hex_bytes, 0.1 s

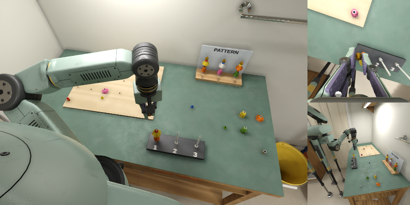R -29 573 361, 0 100 0, 99 0 13, 13. Base. Camera 738, -2 82 57, 100 2 0

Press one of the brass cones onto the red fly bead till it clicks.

7748447EC8027F78E5FFE800800800
